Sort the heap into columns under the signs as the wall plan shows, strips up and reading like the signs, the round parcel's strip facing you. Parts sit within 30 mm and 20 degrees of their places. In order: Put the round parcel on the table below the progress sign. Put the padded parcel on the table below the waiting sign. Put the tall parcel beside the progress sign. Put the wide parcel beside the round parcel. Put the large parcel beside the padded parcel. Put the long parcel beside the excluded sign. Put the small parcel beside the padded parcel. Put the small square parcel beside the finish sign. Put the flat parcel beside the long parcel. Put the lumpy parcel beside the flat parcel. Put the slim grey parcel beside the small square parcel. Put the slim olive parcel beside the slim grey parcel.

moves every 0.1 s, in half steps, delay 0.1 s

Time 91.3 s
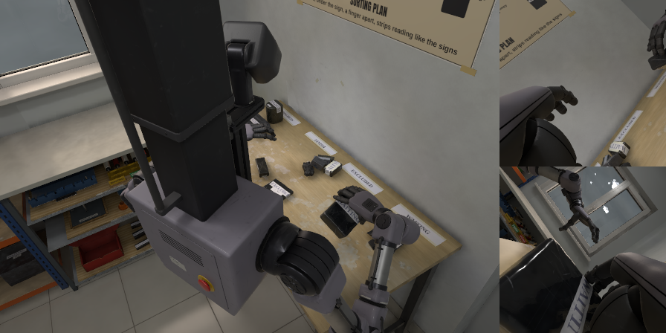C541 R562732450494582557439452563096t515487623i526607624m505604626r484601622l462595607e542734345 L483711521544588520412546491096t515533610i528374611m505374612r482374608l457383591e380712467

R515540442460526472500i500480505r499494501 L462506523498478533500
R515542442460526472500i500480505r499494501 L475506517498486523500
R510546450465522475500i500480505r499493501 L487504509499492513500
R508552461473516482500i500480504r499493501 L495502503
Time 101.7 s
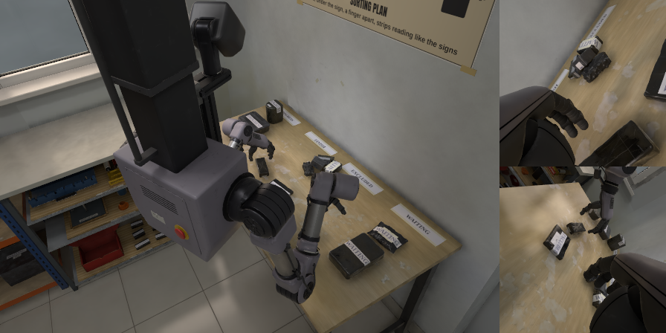C541 R547730466528594520451496587096t515478618i527615618m505616620r483615616l459610598e509738392 L486752556497599517402500483065t515495625i524415626m505414625r486413622l464413610e431732479

L501506502i500499500m500499500
L499514503501502502500t500502499i500495500l500498499
L499524503i500498500
L499532503l500500499
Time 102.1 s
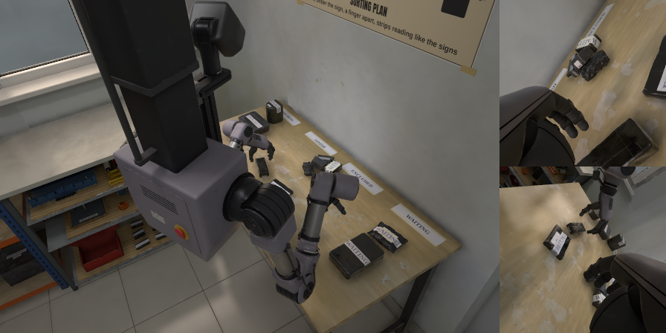C541 R547730466528594520451496587096t515478618i527615618m505616620r483615616l459610598e509738392 L486755556497598517401500484065t515493624i524414626m505414625r486413622l463412609e430732479

L499536503l500501500
L499536506
L499532506
L499524503
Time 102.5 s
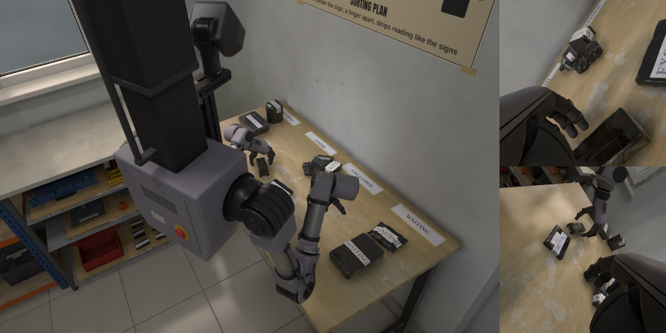C541 R547730466528594520451496587096t515478618i527615618m505616620r483615616l458610598e509738392 L486763557497598517401499484065t515493624i524414626m505414625r486413622l464413609e428733478

L501514502
hold
hold
Lt500499500m500501500r500501500l500502500
Lt500495500i500504500m500505500r500505500l501505500
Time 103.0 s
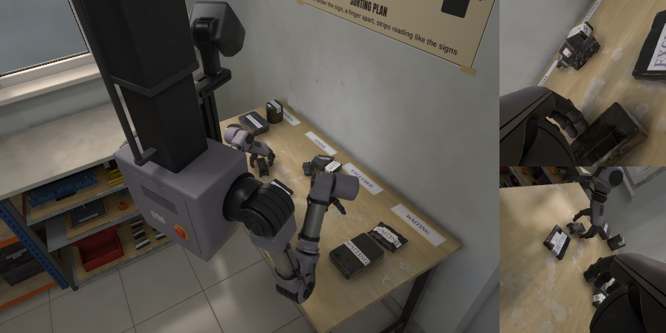C541 R547730466528594520451496587096t515478618i527615618m505616620r483615616l458610597e509738392 L486764557497598517401500484064t515493624i524414626m505414625r486413622l464414609e428733478

Rl500501499 Lt500492500i499507500m500508500r501508500l502508500
Lt500490500i499510500m500510500r501510500l502509500
Lt500489500i499511500m500510500r501510500l502510500
Lt500490500i499511500m500511500r501511500l502510500
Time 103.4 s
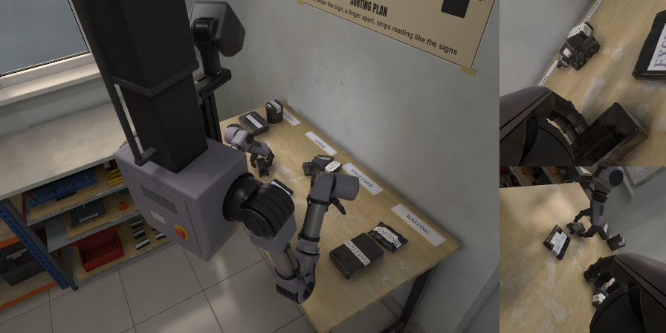C541 R547730466528594520451496587096t515478618i527615618m505616620r483615616l459609598e509738392 L486764557497598517401500484044t515483624i523424626m505424625r487424622l466425609e428733478

Rl499503498 Lt500498500i500504500m500507500r501507500l501505500
Lt500496499i500501499m500499499r500501500
Lt500489498i500502499m500499499r500501500
Rl500499500 Lt501484497i500504499m500500499
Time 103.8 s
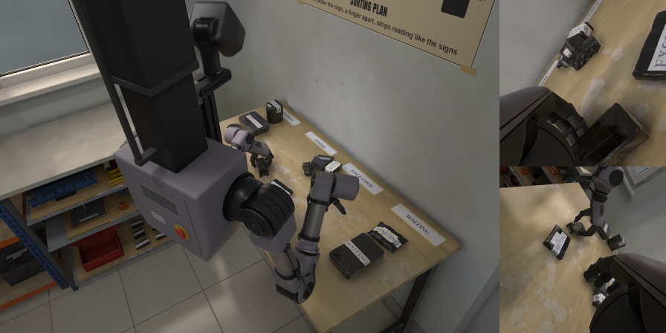C541 R547730466528594520451496587096t515478618i527615618m505616620r483615616l458612596e509738392 L486764557497598517401500484042t515483624i523426625m505426625r487427622l467430609e428733478

Rl500499501 Li500506499m500502499r500502499
Lt500485497i499509498m500505499r500503499l500502500
Lm500506499
Lr500502500
